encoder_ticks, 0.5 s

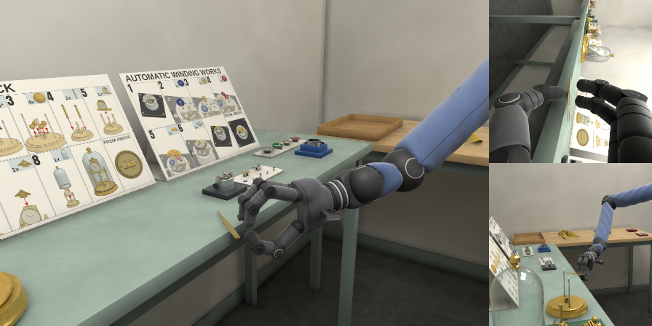R joints 75 49 -120 112 23 5 64, 705 14 6, 36 92 -17, 6 16 99, 17, tips 0 -20 159, 15 19 161, -15 19 160. Torso joints 685. Base. Camera 256 434 314, 70 -66 -29, -69 -72 -2
2901,2602,678,3327,2313,2104,2777,17,0,-20,159,15,19,161,-15,19,160,685,0,0,2048

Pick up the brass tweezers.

2838,2573,702,3280,2402,2155,2763,17,0,-20,159,15,19,160,-15,19,160,686,0,0,2048
